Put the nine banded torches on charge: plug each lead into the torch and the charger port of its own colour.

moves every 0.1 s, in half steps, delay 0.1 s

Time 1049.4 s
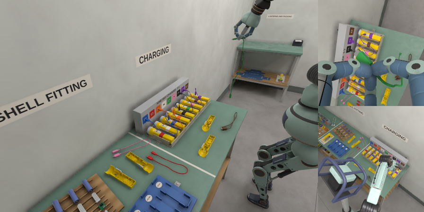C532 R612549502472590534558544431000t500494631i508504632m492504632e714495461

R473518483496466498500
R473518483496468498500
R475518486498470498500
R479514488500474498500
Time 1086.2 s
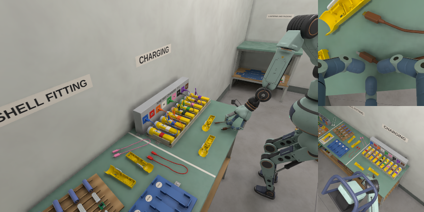C532 R599661443446584501584554498021t500481632i516510632m484510632e667530460

R488516501499494488500
R492516499499496492500
R496516500
R500512500
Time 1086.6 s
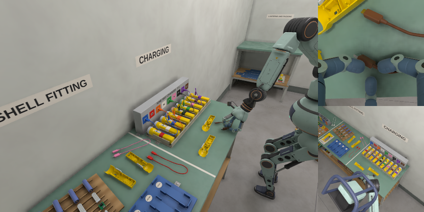C532 R597664443452587500587549501022t500481632i516510632m483509632e665532461

R500510500
R500508502
R500504504
R499502508
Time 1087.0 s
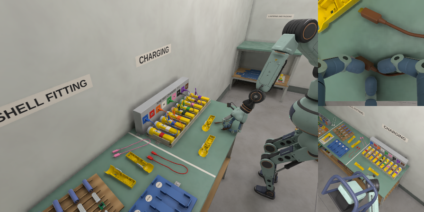C532 R597666443451587500587549501022t500481632i516510632m483509632e664534461

R499502510t500500501
R499502512
R499502512
R497504512t500499501
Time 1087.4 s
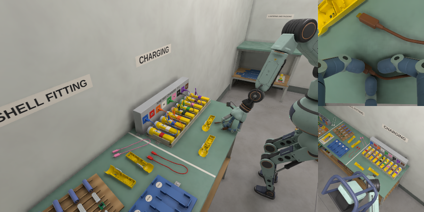C532 R597665445451587500587549501022t500481632i516510632m483509632e664534462

R497504510
R499506508t500499502
R499506506
R500506502
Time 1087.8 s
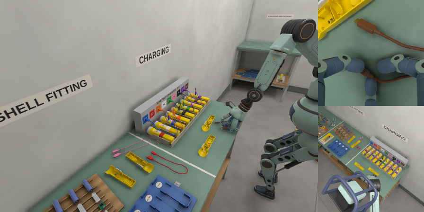C532 R597666447451587500587549500022t500480633i516510632m483509632e664534463

R500506500t500501500i501500501
R500506498
Ri501501502m501502501
hold
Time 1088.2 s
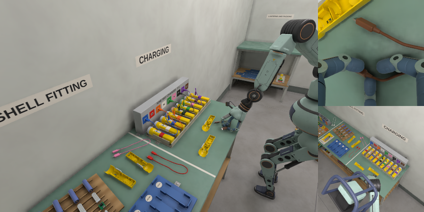C532 R597666447451587500587549500021t500481634i516508631m483508632e663534463

Rt500501499
Rm500503502
Ri501502503
Ri501503503m500504502
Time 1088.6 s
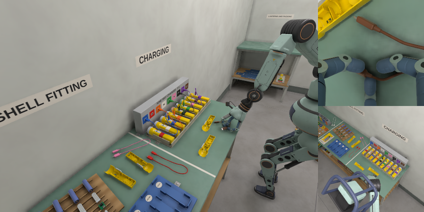C532 R597666447451587500587549500020t500481633i516508632m484508632e664534463

hold
Rm500504502
Ri502504503m500505502
hold
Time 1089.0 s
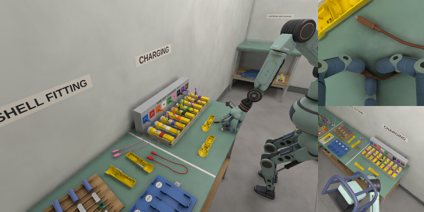C532 R597666447451587500587549500020t500481633i516508632m484508632e664534463

Rm499505502
hold
hold
Rm499505502
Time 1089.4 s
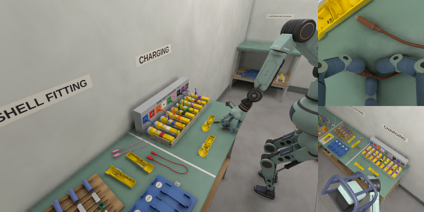C532 R597666447451587500587549500020t500481633i516509632m484509632e664534463

Ri503504503
hold
Ri503505503m498505502
hold
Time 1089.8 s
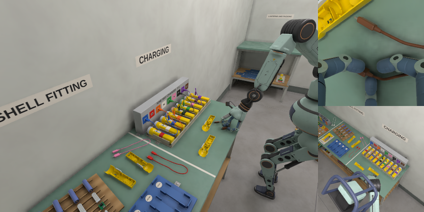C532 R597666447451587500587549500021t500481633i516509632m484509632e664534463

hold
hold
Rm498505503
hold
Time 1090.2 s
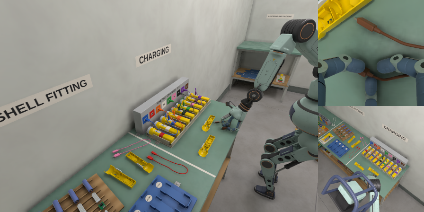C532 R597666447451587500587549500021t500481633i516509632m484509632e664534463

Ri504505503
hold
Rm497506503
hold
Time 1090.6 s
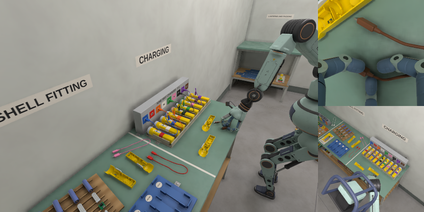C532 R597666447451587500587549500021t500481633i516509632m484509632e664534463

hold
Ri504505503
hold
R500506500i502503502m498503502
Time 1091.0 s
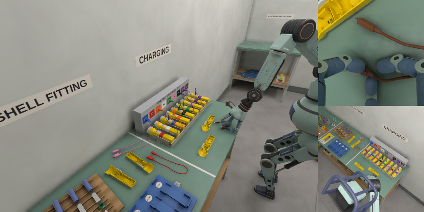C532 R597666447451587500587549500021t500481633i516509632m484510632e664534463

R500502500t500503499i497499499m503499499
R500496500t500506496i492495495m508495495
R500492498500496502500t500509494i488493491m512492491
R502490498499490506500t500507496i490494493m510494493
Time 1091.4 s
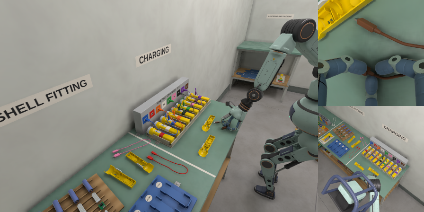C532 R597665447451587499587549501011t500486630i511507630m489507630e664534463

R504494498499484508500t500503500i497498499m503498499
R502496496499484508500t500493505i507505506m493506506
R502500496499486508500
R502504496499490506500
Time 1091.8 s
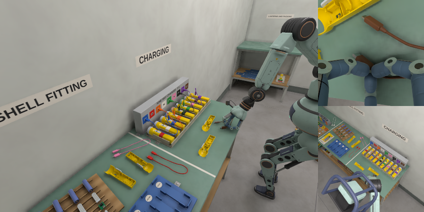C532 R597664446446584493583554511013t500485632i512507631m488507631e664533465

R500506498
R500506500500498500500
R500504500
hold
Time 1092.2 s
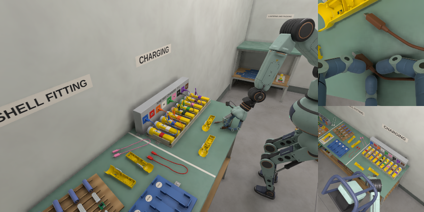C532 R597665446446584491583555513018t500483633i514509632m486509632e664533465

hold
Ri496497500m504497500
hold
Ri496497500m504497500
Ri496498500m504498500
Ri496498500m504498500
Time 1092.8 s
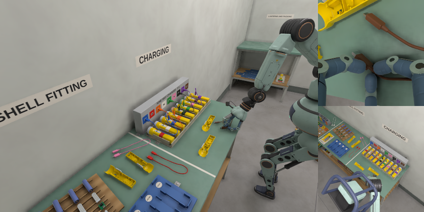C532 R597665446446583491583555513011t500483633i510506633m490506633e664534465

Ri496498500m504498500
Ri498499500m504497500
Rt500503499i497498498m503498498
Rt500506497i494497495m506497495
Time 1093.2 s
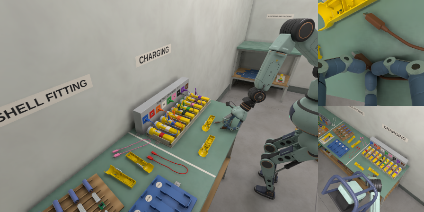C532 R597665446446584491583555513008t500483633i508504633m492504634e664533465

Rt500507496i491496493m508496493
Rt500506497
Rt500504499
hold
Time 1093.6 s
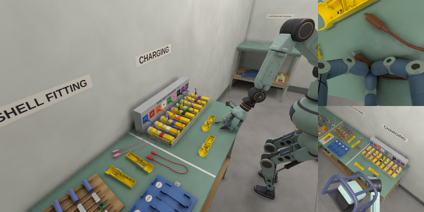C532 R597665446446583491583555513003t500488629i508503633m492503633e664534465

Ri491497494m509497494
hold
Rt500501500
R500498500t500503499i489496492m512496492
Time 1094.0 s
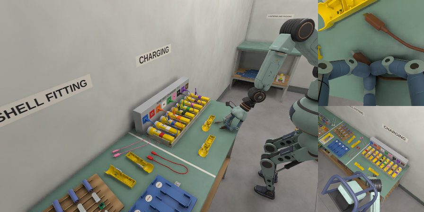C532 R597665446446583491583555513002t500490629i508502632m492502633e664534465

R500494500t500506498i486494489m515495489
R500488500i485494489
R500482500t500506497m515494489
R500476500t500506496i484494488m516494488
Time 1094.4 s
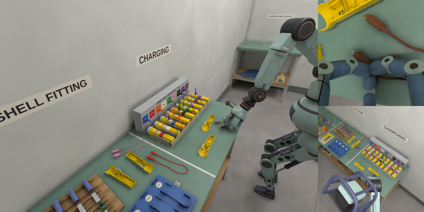C532 R597663446446584491583555513000t500491630i508501633m492501633e665532465

R500474500
R500472500
R500474500
R500482500t500507496
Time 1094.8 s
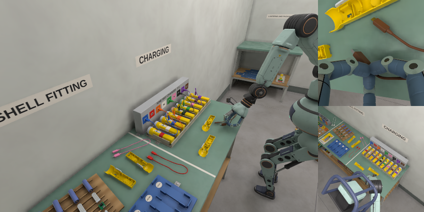C532 R597658446446584491583555513000t500491630i508501633m492501633e668528466

R500492500
hold
hold
hold
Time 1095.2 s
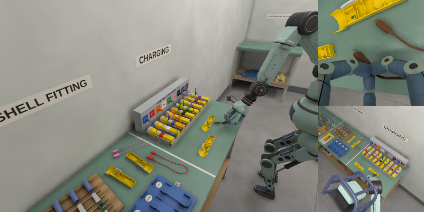C532 R597656446446584491583555513000t500491631i508501633m492501633e669527466

hold
R502490504500504500500
R503480508500510498500
R507476511500514496500
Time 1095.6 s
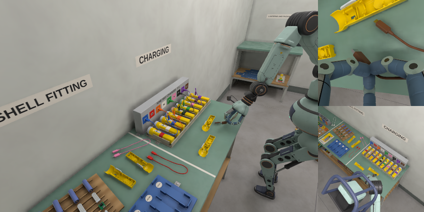C532 R597655446446584492583555512000t500491631i508501633m492501633e670526466

R507476513500518496500
R505476513500520496500
R505476513501520494500
R507476513501522494500
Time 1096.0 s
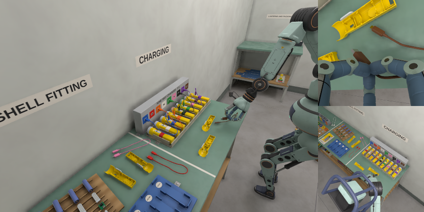C532 R599650449447585499585553501000t500491631i508501633m492501633e674522466

R507474515499526494500
R508470517499530494500
R510464521499532492500
R515448532499534490500
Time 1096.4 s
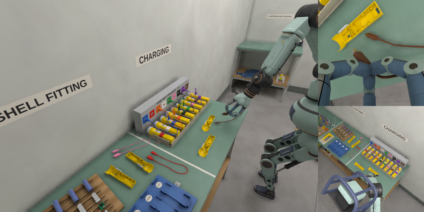C532 R601643453453588510586548481000t500491631i508501633m492501633e679517466

R520432540501530492500
R525422549503522492500
R525416555505512492500
R525414559507508493500
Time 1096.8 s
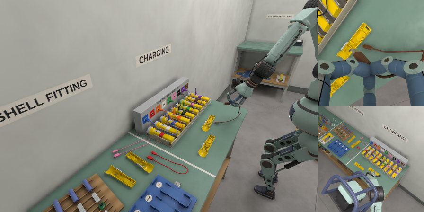C532 R605630461460590518583544466000t500491631i508501633m492501633e687511469

R523414556507508493500
R521412556509510493500
R519410554511510491500
R515408550511512491500
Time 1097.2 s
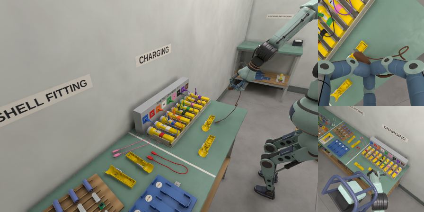C532 R610611474466591524583541463000t500491631i508501633m492501633e701504475

R512406547509512491500
R508404543509510491500
R504402539511510491500
R503400536511510491500
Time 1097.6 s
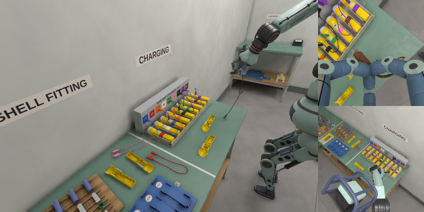C532 R613590484474591533583538459000t500491631i508501633m492501633e709500477

R501402534509510491500
R499406530507508493500
R499416528507506493500
R500432522505504494500
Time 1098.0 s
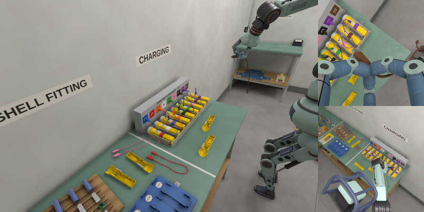C532 R614568492482590539583535456000t500491631i508501633m492501633e710500477

R500446518504504496500
R501460514
R499476508
R500488504
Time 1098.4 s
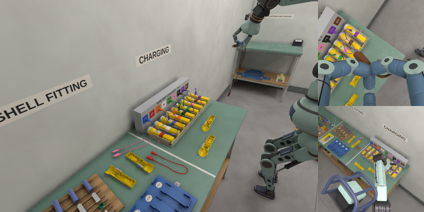C532 R614555496486590542582534455000t500491631i508501633m492501633e709500478

hold
hold
hold
hold
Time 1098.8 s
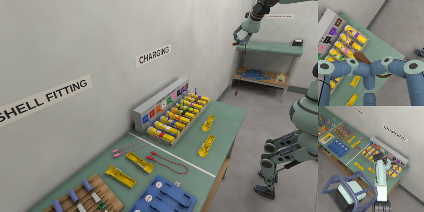C532 R614554496486589542582534455000t500491631i508501633m492501633e709500478

hold
hold
hold
hold
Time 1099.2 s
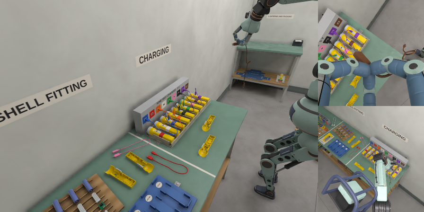C532 R614554496486589543582534455000t500491631i508501633m492501633e709500478

hold
hold
hold
hold
